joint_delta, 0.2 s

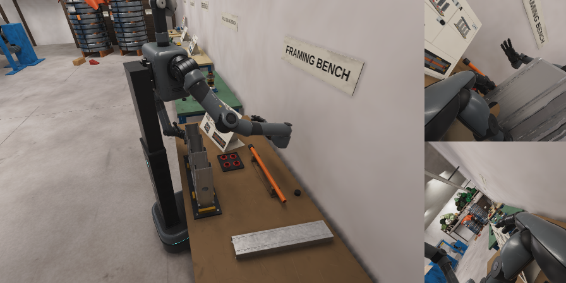R joints 15 43 -12 59 133 -102 -17, 426 -271 328, -65 76 -2, 76 65 1, 96, tips 17 -18 119, 30 111 121, 6 112 122, -19 112 118. L joints -5 36 -89 79 24 51 70, 142 -40 160, -27 -96 1, -96 27 -1, 83, tips 17 3 124, 28 -96 125, 6 -97 125, -17 -97 121. Torso joints 889. Base. Camera -285 -1155 984, 37 73 -57, 88 -47 -3

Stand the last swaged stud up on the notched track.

R501500500498500499499500t500500500i500500500m500500500r500499500 L501493498487501504501485t504453496i498528500m500515499r499507501 B500500500
